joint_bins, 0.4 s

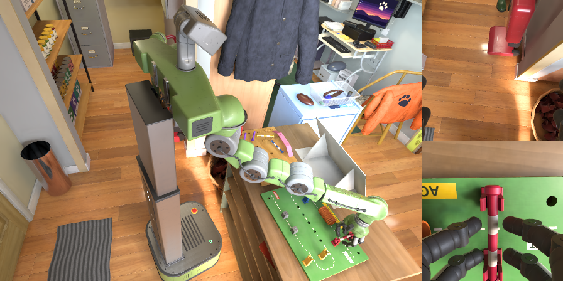R joints 42 50 21 13 149 101 -155, 527 -596 55, 0 0 -100, -13 -99 0, 20, tips 18 -18 147, 18 18 146, -18 18 146, -18 -18 146. L joints 84 -15 89 64 130 138 -146, 138 677 315, 8 49 -87, 99 -17 0, 126, tips 18 74 147, 18 -74 147, -18 -74 147, -18 74 147. Torso joints 741. Base. Camera -280 -704 1093, 38 61 -70, 88 -47 6

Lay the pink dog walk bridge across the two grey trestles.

125 96 177 149 101 182 120 43 128 127 128 128 129 128 128 129 128 128 127 128 128 127 126 129 129 126 129 255 128 128 128 128 128 128 128 128 128 128 128 128 130 128 128 128
